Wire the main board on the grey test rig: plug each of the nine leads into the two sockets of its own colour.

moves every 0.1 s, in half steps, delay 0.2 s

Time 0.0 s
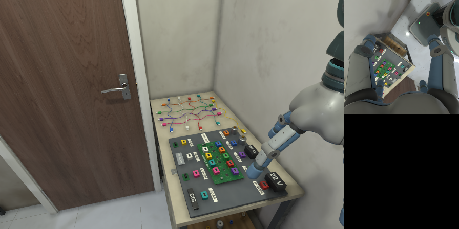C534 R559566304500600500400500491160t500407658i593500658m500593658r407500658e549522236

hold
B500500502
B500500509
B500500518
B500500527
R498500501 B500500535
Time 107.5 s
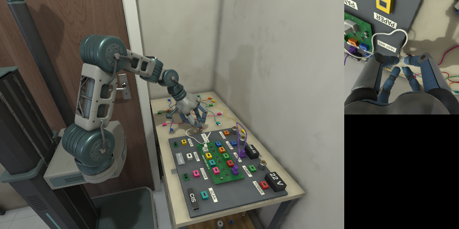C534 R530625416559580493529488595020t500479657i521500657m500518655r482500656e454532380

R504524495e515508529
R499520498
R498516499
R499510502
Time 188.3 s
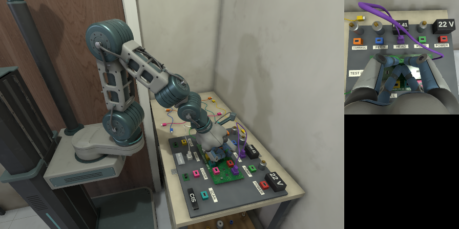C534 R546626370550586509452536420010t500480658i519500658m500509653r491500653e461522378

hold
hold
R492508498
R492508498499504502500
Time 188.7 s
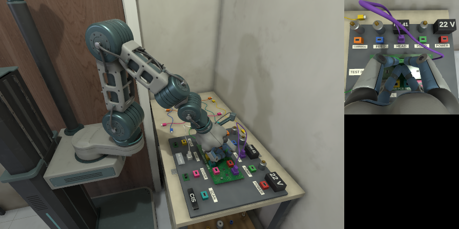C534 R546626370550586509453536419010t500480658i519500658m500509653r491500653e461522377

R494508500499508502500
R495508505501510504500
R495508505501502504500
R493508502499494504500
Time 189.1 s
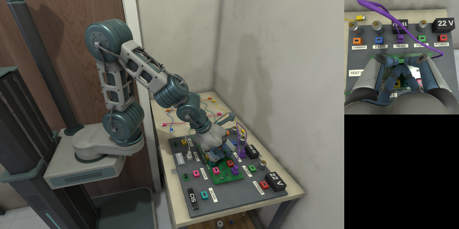C534 R545626370550586507450536421010t500480658i519500658m500509653r491500653e460522379

R494508500499488502500
R494508498501490502500
R496508499501498504500
R495508503501504504500
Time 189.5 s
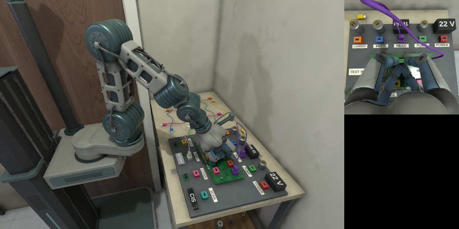C534 R545626370550586510454536419010t500480658i519500658m500509653r491500653e460522377

hold
R496508501499502502500
hold
hold
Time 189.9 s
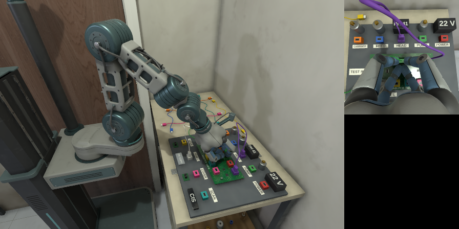C534 R545626370550586509453536420010t500480658i519500658m500509653r491500653e460522378

R496508499501502504500
R499508498501504504500
R498508501501514504500
R496508507499520502500
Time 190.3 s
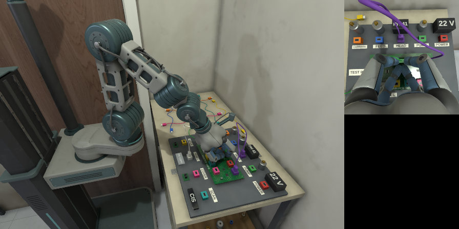C534 R546626370550586508450536421010t500480658i519500658m500509653r491500653e461522378

R495508505499506502500
R496508501499484504500
R497508495501472504500
R498508493501472504500
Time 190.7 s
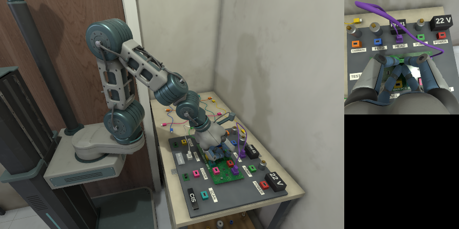C534 R545626371550586507451535420009t500481658i519500658m500509653r491500653e460522379

R497508497501494502500
R495508503501514502500
R495508505499516502500
Re500500500
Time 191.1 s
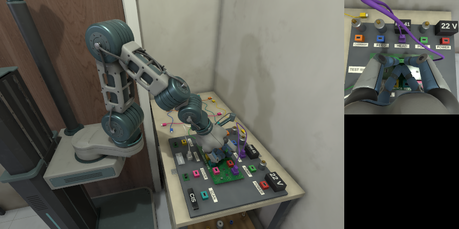C534 R545626370550586510454536419009t500481658i519500658m500509653r491500653e461522377

hold
hold
hold
R498510501t500522488i468500480m500480487r520500487
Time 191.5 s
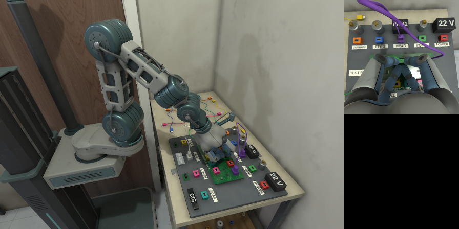C534 R545626370551586508452536420009t500481658i519500658m500509653r491500653e460522377

Rt500523487i466500478m500479485r521500485
R498514501
Rm500479485r521500485
R496516501
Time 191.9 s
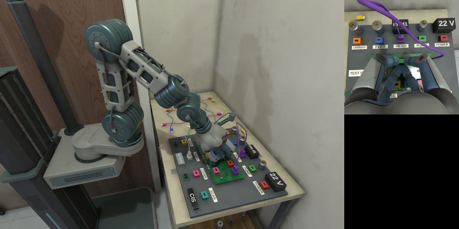C534 R546626370551586508452536420008t500481657i519500658m500509653r491500653e461522377

R496518501
hold
R496516501500500506500
hold
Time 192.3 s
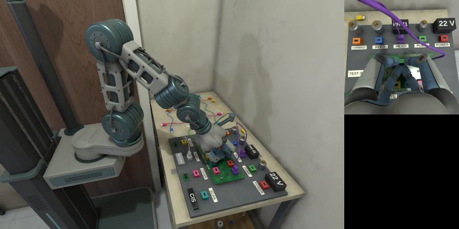C534 R546627370551586508452536420008t500481657i519500658m500509653r491500653e461522377

hold
hold
R498506499499494504500t500522488i467500480m500480487r520500487
R499502498499486502500t500521489i468500481m500481488r519500488
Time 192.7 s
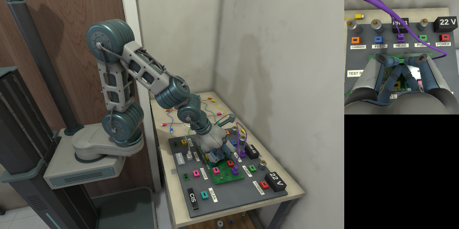C534 R546627370550586508451536420008t500481657i519500658m500509653r491500653e462522377

R499500498501488502500
R500498500t500520489i470500482m500482488r518500488
R499496502499508502500
R499496504500520500500
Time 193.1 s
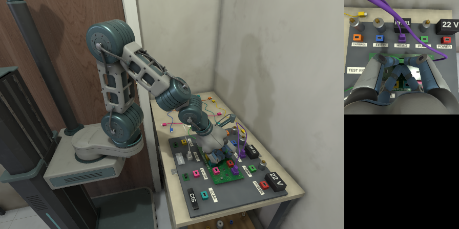C534 R546627370549587511456535418009t500481658i519500658m500509653r491500653e462522375

R499496504500520500500i471500483m500483489r517500489
R499496502500512500500
R500496500500500500500t500519490
R501496498500490500500
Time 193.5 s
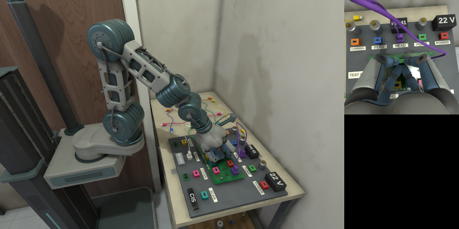C534 R546627371549587505447535423008t500481657i519500658m500509653r491500653e461522379

R501496498500490500500
hold
hold
R500504500501502498500
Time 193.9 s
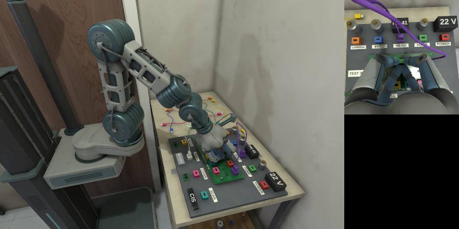C534 R546627370549587508451535420009t500481657i519500658m500509653r491500653e462522377

R500512500501504498500
R499516502500506500500
R499518502499508502500
R500518500501504504500
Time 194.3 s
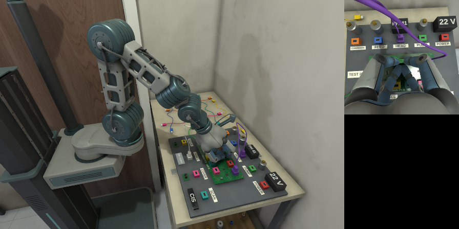C534 R546627371551586506449536422008t500481657i519500658m500509653r491500653e462522378

R500516500501500504500
R500512500
R500506500i471500483m500484489r516500489
R500506500t500513493i479500488m500491494r509500494
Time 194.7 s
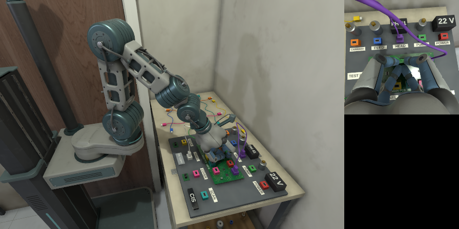C534 R546627371551586506449536422008t500481657i519500658m500509653r491500653e462522378

Rt500502497i494500495m500505500r495500500
Rt500495500i504500499m500515504r486500504
Rt500494501i506500500m500515504r485500504
Rt500494501r485500504
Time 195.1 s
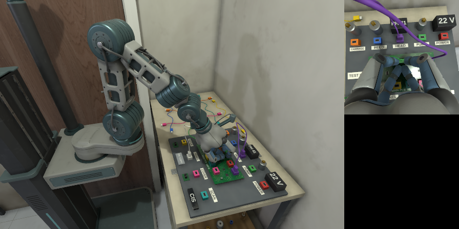C534 R546627370550587506448535422019t500478657i521500657m500517655r486500654e462522378

Ri504500500r486500503
Ri501500500r487500503
R495502505t500498500r487500503
R488488505t500499500m500501500r487500503
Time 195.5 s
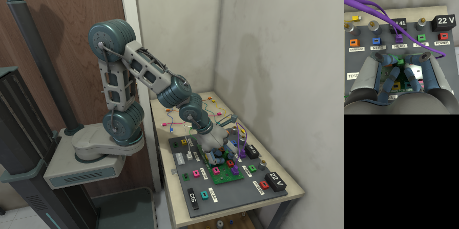C534 R546627370549587506448535422032t500473658i526500657m500524657r479500656e462522378

R482472505r487500503
R477460502498500499500t500501500
R473456499496494499500t500499500i502500500m500502500r498500500
R475460508486470498500r505500499
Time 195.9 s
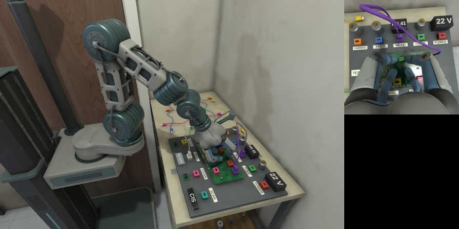C534 R543622371549587506448535422033t500473657i526500657m500525657r466500659e455522380

R477466523472444496500t500499500m500502500r506500498
R483470533462428496500r506500499
R485474537460420495500t500501500r503500499
R487476540460418495500
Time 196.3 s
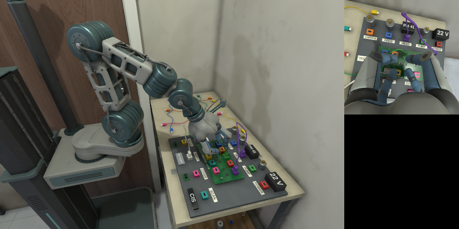C534 R538614374550586508479520404036t500472657i527500658m500527657r471500658e444523381

R489480540458418493500e471506484
R490486543458418493500
R490492545458418493500
R493494548457418490500
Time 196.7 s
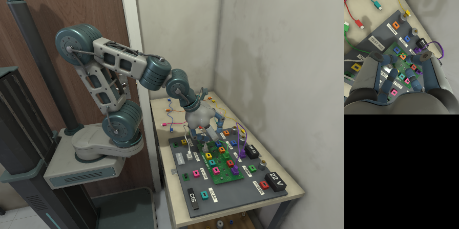C534 R536610383549587511538490408036t500473657i527500658m500527657r472500657e438524379

R492496550457418490500
R491496549457420490500
R490494551457420490500
R489494555458418488500
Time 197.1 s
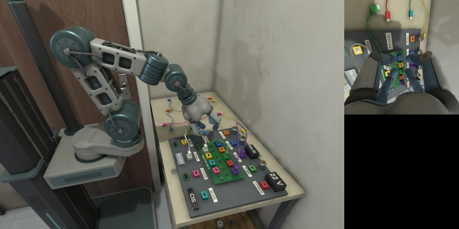C534 R533609394548587513582460460036t500473657i527500658m500527657r472500657e436525377

R490494558458418488500
R488498557460418489500
R485504560460418489500
R483522560461418489500
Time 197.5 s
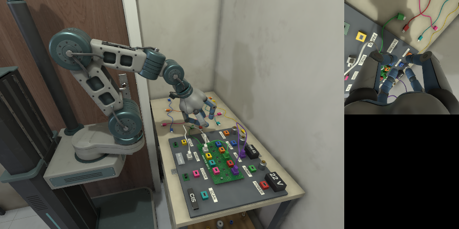C534 R531608405548587515585450517036t500473657i527500658m500527657r472500657e436526374

R485542560465416490500e544488489
R484556558467414491500e563484484
R481560555470416490500e569484492
R480554550475426491500e564488501
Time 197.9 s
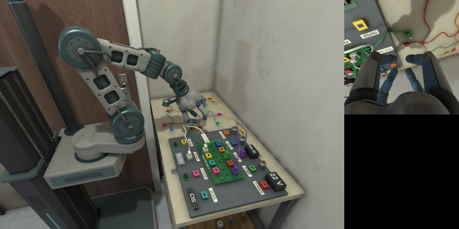C534 R527616418544587520552457574036t500473657i527500658m500527657r472500657e444524373

R484544543481438493500e554494507
R489526524489464495500e530498504
hold
hold
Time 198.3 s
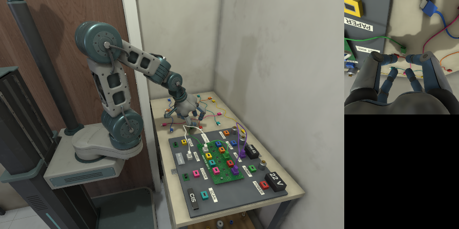C534 R524625427539588526511468594036t500473657i527500658m500527657r472500657e455522374

R501500498
hold
hold
hold
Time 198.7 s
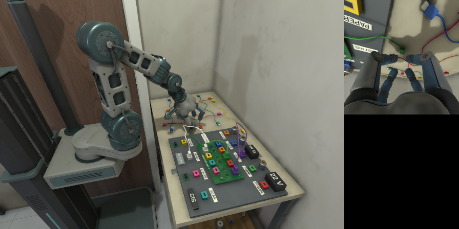C534 R524625427539588526512467594036t500473657i527500658m500527657r472500657e455522374

R503504497510498509500t500505500i495500500m500495500r505500500
R506510493520496518500
R509512490525496521500t500505500i495500500m500495500e538504482
R507512491527496524500t500502499i497500499m500498499r502500499
R507512491527496524500t500503499i495500498m500495498r505500498
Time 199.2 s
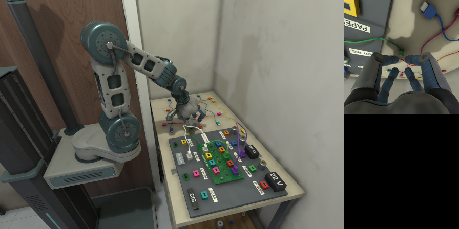C534 R524627426530588536514459590027t500477657i523500658m500523657r477500657e459522372

R508512492525496521500t500502499i497500499m500498499r502500499
R506514493519496516500t500502500i496500499m500496499r504500499
R504518495512498510500
R501522498t500501500
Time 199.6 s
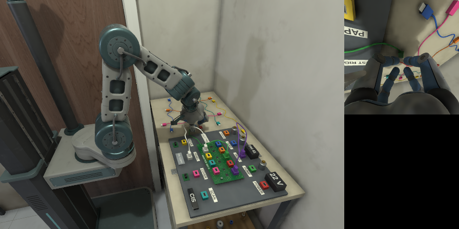C534 R525630425514585551519447582020t500480657i519500656m500519656r480500656e470525369

R500522500t500498501i503500502m500502502r498500502
R497514503494502490500m500503502
R492508506489502480500i503500501
R490508508484504475500i504500502
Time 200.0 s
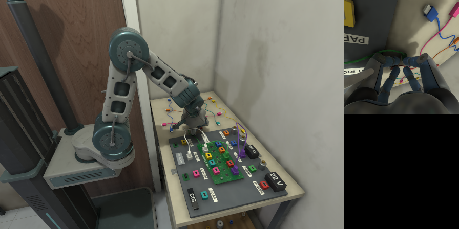C534 R525633425516584552519446582022t500479657i518500656m500520657r480500657e472526370

R492510508482504474500i506500503e461492512
R493512509482504474500i508500504e468496510
R492512506482502474500i511500505e475498514
R493514504482502474500i513500506e483498518
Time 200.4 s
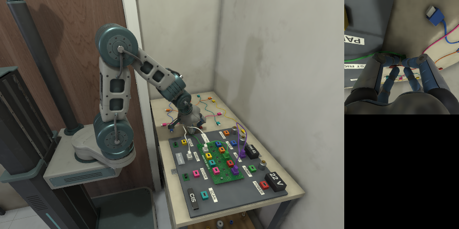C534 R524633426534584541510453588023t500479657i513500653m500521658r479500658e464524371

R495514505484502475500t500497500i519500508m500503500r497500500e490500522
R499510504490500485500t500496500i523500509e498502516
R501506502493500494500t500495500i526500510e498502506
R502506501t500497500i528500510
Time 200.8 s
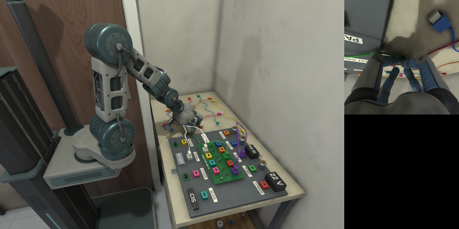C534 R523633427546582534505459591028t500476657i512500652m500523658r477500658e460523373

Rt500501500i518500508m500499500r501500500
Rt500504499i506500504m500495498r506500498
Ri504500503
Ri504500503
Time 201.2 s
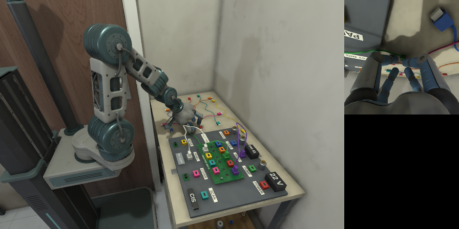C534 R523633427547582534504460591025t500477657i513500653m500521657r479500657e460524373

Ri505500503m500497499
R502508499500500500500t500501500
Rr501500500
hold
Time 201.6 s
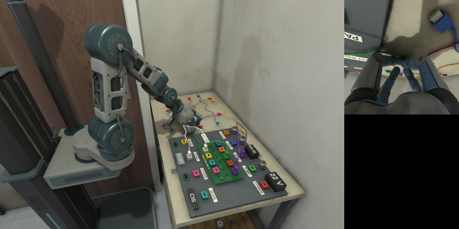C534 R523633427547582534504459591020t500479656i510500651m500518656r482500656e460524374

Rt500501500i507500504r501500500
Rm500499500
hold
R501506498i506500504r501500500
R501508498e502506501
Re501506498
R501508498t500501500
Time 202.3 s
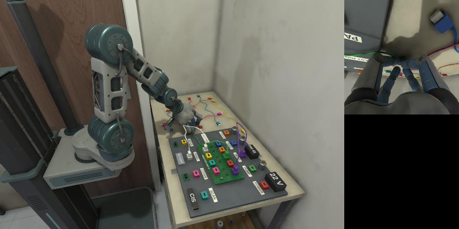C534 R523633427547582534504459591018t500480656i509500651m500517655r483500656e460524373

Rm500499500
hold
Rr501500500
Re501508496
R500504500i507500505
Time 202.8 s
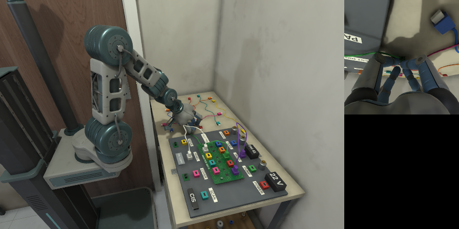C534 R523634427547582534504459591016t500481656i508500651m500516655r483500656e460524373

R501502498
R499500502t500501500i507500505
R499498502
R499496502i508500504
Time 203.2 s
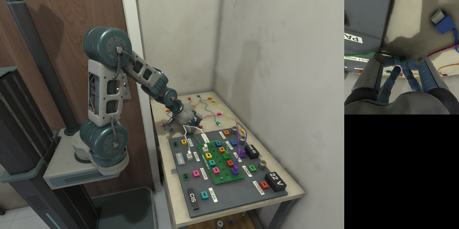C534 R524633427547582534505460591016t500481656i509500652m500516655r484500656e459525372

R499492502t500498501i511500505m500504502r495500502
R499488502i513500506
R498486499i513500505m500504502
R500482500i511500504
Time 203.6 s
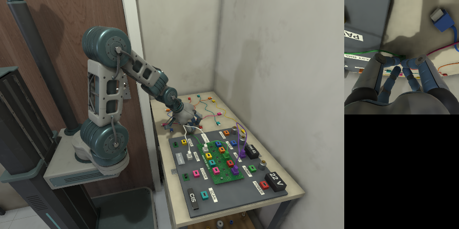C534 R523632427547582534505460591019t500480657i516500656m500518657r481500657e459525371

R500482500
R500488500i499500500
Ri496500498
Ri495500498
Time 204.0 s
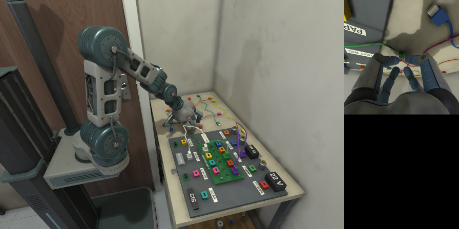C534 R523629427547582534505460591021t500480657i526500659m500520658r480500658e457524369

hold
hold
R505502497507498512500t500499500m500501500r499500500
R510502494513498527500
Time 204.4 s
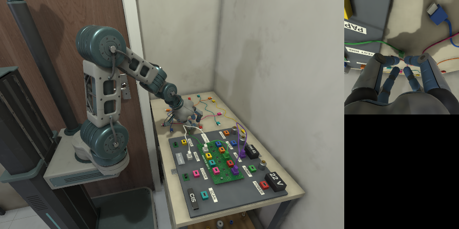C534 R523628427547582534504460591021t500480657i521500658m500520658r480500658e457524369

R515500492518496532500
R512500493520494533500
R512502495520496533500
R512504493519496530500
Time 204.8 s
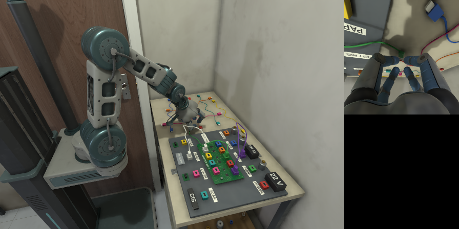C534 R525629426531585542510453588023t500479657i521500657m500521658r479500658e463526367

R510508494514496525500
R507512496512498518500
R502518499508498510500
R500522500501500502500
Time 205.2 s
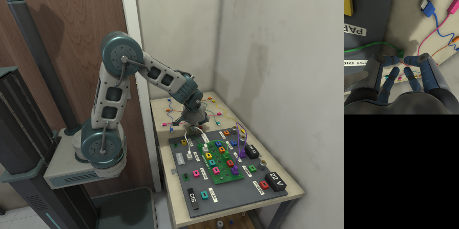C534 R526630426511584553519446582023t500479657i521500657m500521658r479500658e472529365

R497518503489500493500
R493510509481500486500
R490510512475500485500
R490510512475500485500
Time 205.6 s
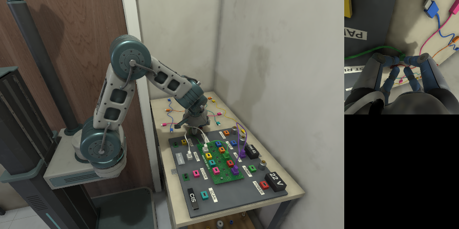C534 R526633426515586549517449584023t500479657i521500657m500521658r479500657e472529367

R491510510476500483500
R492512508476500483500i502500501r499500501
R492512508476500483500t500499501
R493512509475500485500t500496501i508500503m500503500r497500500
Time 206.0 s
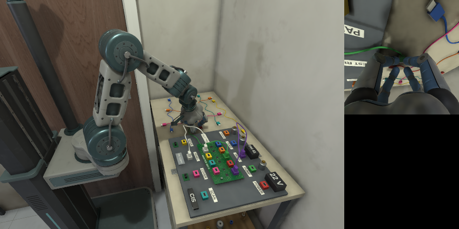C534 R525633427524590536512460591022t500480657i518500656m500521658r479500658e466526372

R496508507484500489500t500495501i510500503
R501506504i511500504
Rt500495501i508500502
R500504500i507500502
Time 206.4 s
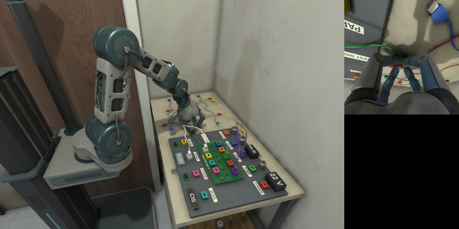C534 R525634428533591525509471595027t500477657i523500657m500523658r476500658e464526376

Rt500497501i504500502m500499500r501500500
Rt500502500i497500499m500495498r506500498
R500506500i496500499
R500508500
Rt500501500i497500499m500497499
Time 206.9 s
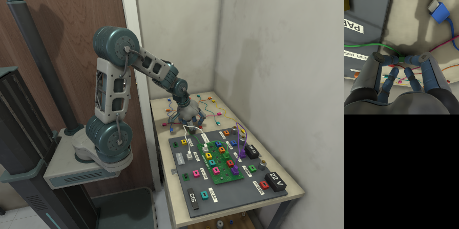C534 R525634428533591525509471595024t500478657i522500656m500521656r480500657e464526376

R499508502
hold
hold
R499508502
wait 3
R499506502
hold
R499504502
R499502502
R499498502
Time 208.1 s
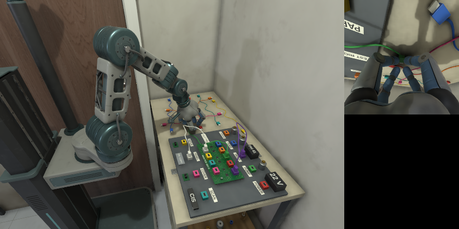C534 R525634428533591524509471595020t500479656i521500656m500518655r481500656e464526376

R499496502
R500492500t500502499
R500486500
R500482500
R500482500
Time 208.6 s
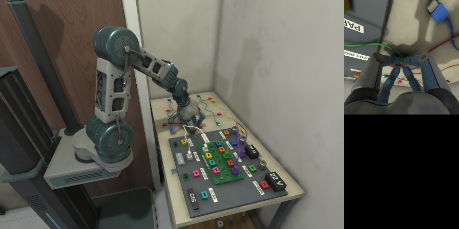C534 R525632428533591525509471595020t500478657i521500656m500518655r481500656e463525375

R500482500
R500488500
hold
hold
